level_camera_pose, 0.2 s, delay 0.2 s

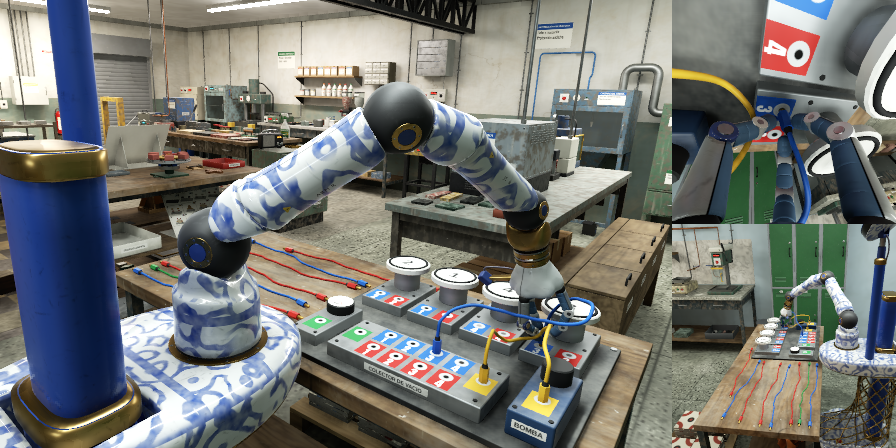R 407 426 835, 29 95 8, 79 -29 54, 22, tips 0 -19 146, 16 9 147, -16 10 147. Base. Camera 1363, 1 26 96, 100 -3 0
R602606459529595508579471554022t500500500i500500500m500500500 B500500500

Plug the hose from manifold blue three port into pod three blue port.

R602604459506600505584492553011t500505501i495497500m506496500
